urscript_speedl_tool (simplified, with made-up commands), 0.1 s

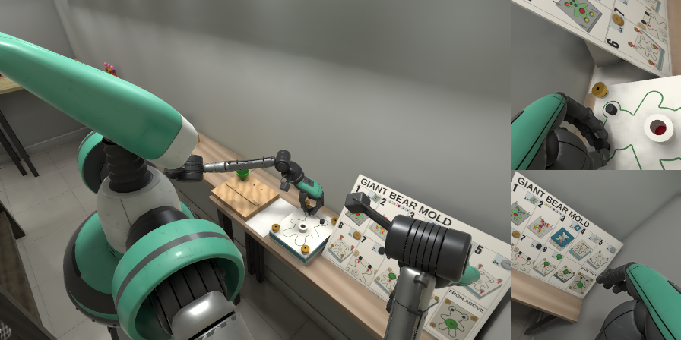R 249 441 259, 0 100 0, 83 0 55, 96, tips 15 -12 123, 21 106 124, 4 106 125, -13 107 122, -28 104 102. L 173 737 735, 0 100 0, -98 0 20, 9, tips 15 -34 125, 24 -57 126, 6 -57 125, -10 -41 61, -21 -41 55. Base. Camera 810, -2 60 80, 100 3 0

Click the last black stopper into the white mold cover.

right: speedl(in_tool([0.000, 0.000, 0.000, 0.00, 0.00, 0.00]), a=5)
right: rq_move(0)
right: set_thumb([0.000, 0.000, 0.000])
right: set_index([0.000, 0.000, 0.000])
right: set_middle([0.000, 0.000, 0.000])
right: set_ring([0.000, 0.000, 0.000])
right: set_little([0.000, 0.000, 0.000])
left: speedl(in_tool([-0.006, -0.007, 0.030, 0.00, 0.00, 0.00]), a=5)
left: rq_move(255)
left: set_thumb([0.000, 0.000, 0.000])
left: set_index([0.000, 0.000, 0.000])
left: set_middle([0.000, 0.000, 0.000])
left: set_ring([0.000, 0.000, 0.000])
left: set_little([0.000, 0.000, 0.000])
set_base([0.000, 0.000, 0.00])
